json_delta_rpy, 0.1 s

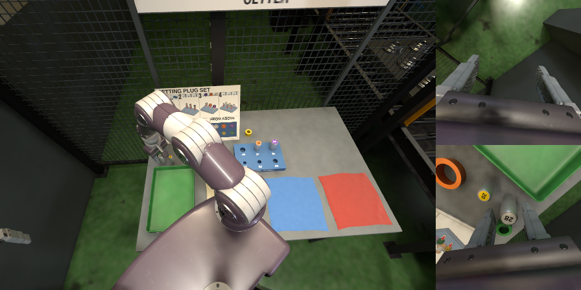R 529 -161 73, 0 0 -100, -19 98 0, 46. L 446 378 262, 0 0 -100, 0 100 0, 94. Base. Head -43 57. Camera -5 -47 906, 39 -37 -84, -68 -73 0

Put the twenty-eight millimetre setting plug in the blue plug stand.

{"right": {"position": {"x": -0.3, "y": -0.4, "z": -4.7}}}
